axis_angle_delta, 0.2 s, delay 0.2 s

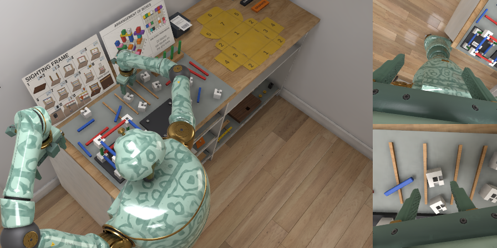R 481 -532 113, 0 0 -100, -1 -100 0, 58. L 326 123 556, 0 0 -100, 0 -100 0, 110. Base. Camera -213 462 1612, 19 -53 -83, -89 -45 9

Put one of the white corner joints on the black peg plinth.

right position: -0.2 0.0 -4.0; rotation: -0.18 -0.98 0.03 0.3
left position: 0.0 0.0 0.0
base: 0.0 0.0 0.0
